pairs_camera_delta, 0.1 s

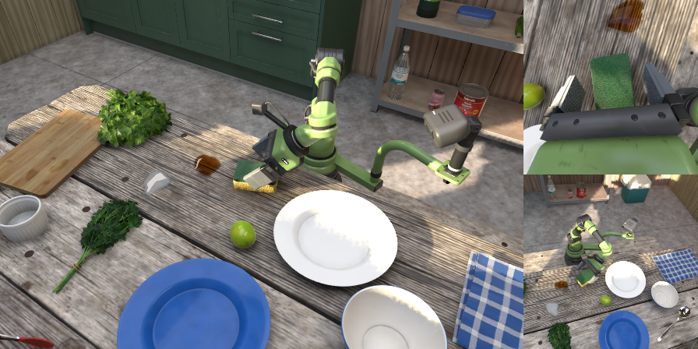R -9 -21 877, -72 43 54, 15 -67 73, 94. Camera 626, 0 -74 -67

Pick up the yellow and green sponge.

position x=-3 y=+12 z=+13 rotation rx=+0.0 ry=+0.1 rz=-0.1
